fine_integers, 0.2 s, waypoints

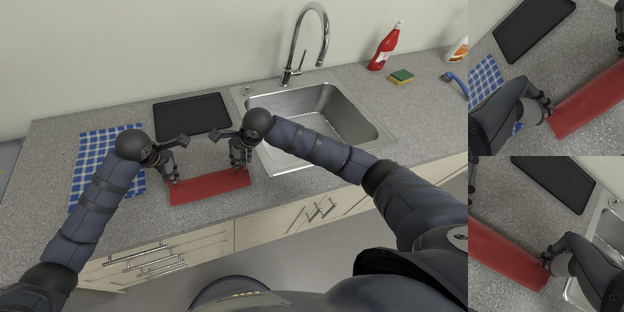R 481 -116 44, -35 8 -93, 94 9 -34, 0, tips 15 48 123, 23 53 127, 4 52 126, -12 47 122, -28 49 109. L 481 83 46, -34 -9 -93, -94 7 34, 0, tips 14 -40 124, 22 -49 125, 3 -45 125, -12 -47 122, -28 -87 110. Base. Head -14 54. Camera 123 -18 616, 57 -14 -81, -24 -97 0
48137,-11630,4417,-19079,-20685,2555,0,1510,4810,12303,2341,5336,12661,439,5154,12598,-1220,4712,12172,-2785,4873,10898,48145,8343,4583,19286,-20463,-2480,0,1401,-3951,12419,2171,-4863,12514,338,-4546,12500,-1215,-4661,12184,-2773,-8731,10980,0,0,0,-2429,9441

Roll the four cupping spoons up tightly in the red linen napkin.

48985,-11744,2828,-18923,-20305,2911,0,1974,7717,10594,1924,3105,11586,503,4157,12060,-1220,4784,12171,-2776,4870,10899,48968,8535,2995,19155,-20096,-2886,0,1948,-7285,10647,1847,-2924,11559,520,-3690,11985,-1222,-4756,12173,-2775,-8904,10895,4,0,-1,-2416,9439
